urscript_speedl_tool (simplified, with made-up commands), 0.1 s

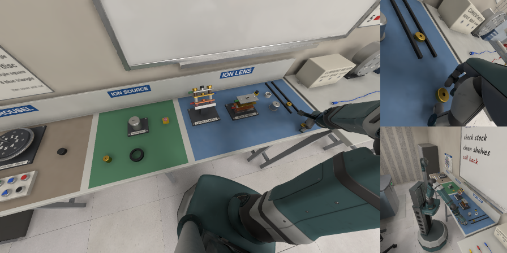R 568 545 341, 2 100 2, 72 -3 69, 23, tips 16 20 106, 17 73 108, 6 43 74. Base. Head 23 58. Camera 547, 0 85 53, 100 0 0

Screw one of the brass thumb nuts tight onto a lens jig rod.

speedl(in_tool([0.000, 0.000, 0.000, 0.00, 0.00, 0.00]), a=5)
rq_move(206)
set_thumb([0.000, 0.000, 0.000])
set_index([0.001, -0.017, 0.000])
set_middle([0.000, 0.000, 0.000])
set_base([0.000, 0.000, 0.00])
set_head([0.00, 0.00])
